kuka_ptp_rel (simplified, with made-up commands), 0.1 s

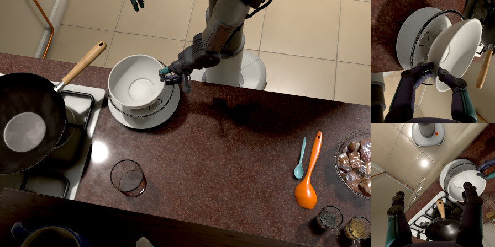R joints 141 -10 47 76 -23 -71 -38, 323 41 262, 0 0 -100, 0 100 0, 83, tips 0 -50 96, 8 49 97, -8 49 97. L joints 137 29 -6 124 123 -19 -1, 347 210 111, 51 -35 -79, 68 -40 61, 0, tips 0 7 95, 8 -3 94, -8 -3 95. Torso joints 415. Camera 531 677 1034, -16 -34 -93, -83 56 -6

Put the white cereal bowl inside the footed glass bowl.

L: PTP_REL {A1 -0.68, A2 -1.13, A3 0.81, A4 -0.95, A5 0.32, A6 2.24, A7 0.86}
L: GRIP(0.5)
